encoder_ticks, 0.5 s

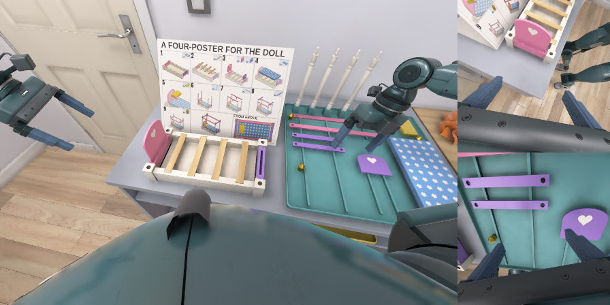R joints 110 80 -123 99 104 -80 -158, 380 -423 88, -11 19 -98, -13 -98 -18, 107. L joints 94 64 -96 81 -53 82 98, 485 311 172, -6 -57 -82, -99 11 0, 107. Torso joints 391. Base. Head -9 52. Camera 103 -12 491, 61 -10 -79, -16 -99 0
3301,2962,652,3173,3232,1140,248,107,3115,2774,956,2968,1442,2979,3158,107,391,0,0,2048,1946,2642

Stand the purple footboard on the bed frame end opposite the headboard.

3226,2908,635,2964,3228,1044,220,107,3115,2774,956,2968,1442,2980,3157,107,391,0,0,2048,1945,2642
